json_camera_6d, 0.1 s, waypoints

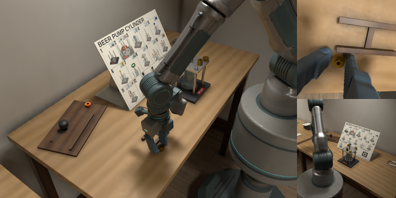R 47 149 895, 10 71 70, 69 -55 46, 29. Base. Camera 695, 0 -78 -62
{"arm": {"position": [0.047, 0.149, 0.895], "rotation": [-0.712, -0.435, 0.551, 0.694, -0.554, 0.460], "gripper": 0.029}, "base": [0.000, 0.000, 0.000]}

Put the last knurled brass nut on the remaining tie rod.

{"arm": {"position": [0.047, 0.155, 0.899], "rotation": [-0.716, -0.435, 0.547, 0.691, -0.554, 0.464], "gripper": 0.029}, "base": [0.000, 0.000, 0.000]}
